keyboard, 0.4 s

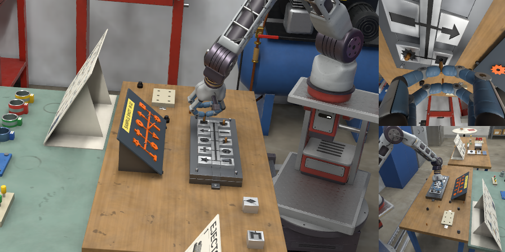R 119 893 1834, -12 90 42, -97 -1 -25, 2, tips 18 -10 130, 18 8 131, -18 5 130, -18 -7 130. Base. Camera 967, 4 46 89, 100 -8 0

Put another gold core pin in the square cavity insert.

> f2 s3 x2
